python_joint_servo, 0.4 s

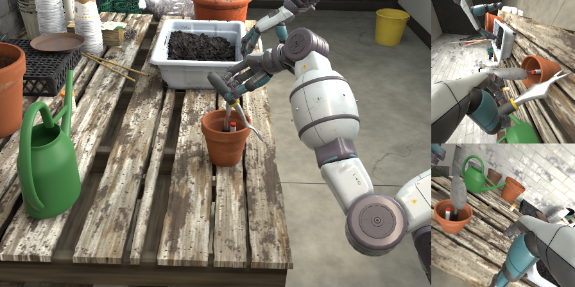R joints 25 114 3 118 81 -40 43, 677 -458 257, 0 0 -100, 100 0 0, 119, tips 21 -14 152, 30 130 154, 6 130 155. L joints 96 20 -49 113 32 -78 -30, 809 -74 305, 77 18 -61, -21 98 2, 24, tips 22 -36 153, 30 -81 154, 6 -81 154. Torso joints 279. Camera 830 1143 888, 1 -85 -52, -100 -2 2
right.servo_j([0.431, 1.992, 0.050, 2.059, 1.422, -0.706, 0.757])
right.gripper.move(0.119)
right.move_thumb(0.021, -0.014, 0.152)
right.move_index(0.030, 0.130, 0.154)
right.move_middle(0.006, 0.130, 0.155)
left.servo_j([1.669, 0.347, -0.860, 1.969, 0.554, -1.365, -0.531])
left.gripper.move(0.024)
left.move_thumb(0.022, -0.036, 0.153)
left.move_index(0.030, -0.081, 0.154)
left.move_middle(0.006, -0.081, 0.154)
torso.move(0.279)

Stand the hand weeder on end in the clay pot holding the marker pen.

right.servo_j([0.432, 1.992, 0.050, 2.059, 1.420, -0.706, 0.758])
left.servo_j([1.715, 0.253, -1.017, 2.116, 0.161, -1.500, -0.444])
left.gripper.move(0.010)
left.move_thumb(0.023, -0.052, 0.148)
left.move_index(0.030, -0.072, 0.152)
left.move_middle(0.006, -0.075, 0.152)
